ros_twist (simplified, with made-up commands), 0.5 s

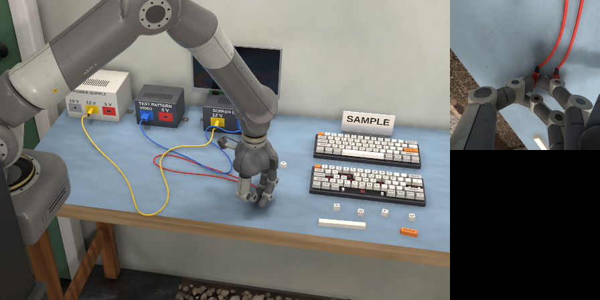R 403 -445 843, 1 -1 -100, 93 -38 1, 2, tips 0 2 169, 30 121 160, 0 28 178, -30 -4 169. Camera -733 -653 1822, 79 20 -58, 24 -97 0

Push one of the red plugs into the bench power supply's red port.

twist: {linear: {x: 0.000, y: 0.000, z: 0.000}, angular: {x: 0.00, y: 0.00, z: 0.00}}
gripper: {position: 0.041}
thumb: {thumb_x: 0.000, thumb_y: -0.083, thumb_z: 0.029}
index: {index_x: 0.000, index_y: 0.000, index_z: 0.000}
middle: {middle_x: 0.000, middle_y: 0.050, middle_z: 0.009}
ring: {ring_x: 0.000, ring_y: 0.024, ring_z: 0.013}
